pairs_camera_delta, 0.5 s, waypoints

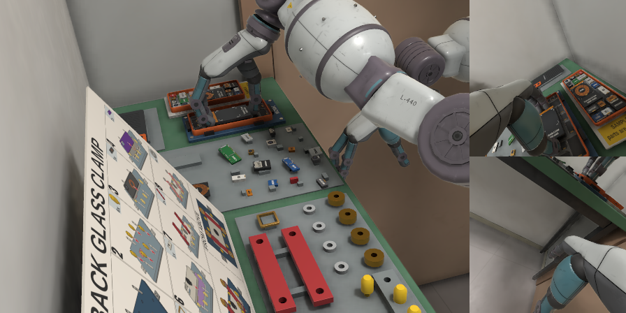R 308 22 1262, 21 81 54, -98 19 8, 119, tips 21 -14 152, 30 130 154, 6 130 154. L -9 -92 1120, 9 83 54, 97 -19 14, 70, tips 21 -12 153, 30 -102 155, 6 -103 154. Base. Camera 1407, -11 -84 -54

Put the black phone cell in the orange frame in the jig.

R: position x=+0 y=+0 z=+0 thumb thumb_x=+0 thumb_y=+0 thumb_z=+0 index index_x=+0 index_y=+0 index_z=+0 middle middle_x=+0 middle_y=+0 middle_z=+0 | L: position x=+1 y=+5 z=+1 rotation rx=+0.0 ry=+0.0 rz=-0.1 grip=-15 thumb thumb_x=+1 thumb_y=-7 thumb_z=+0 index index_x=+0 index_y=+5 index_z=+0 middle middle_x=+0 middle_y=+2 middle_z=-1 | base forward=+0 left=+0 turn_left=+0.0
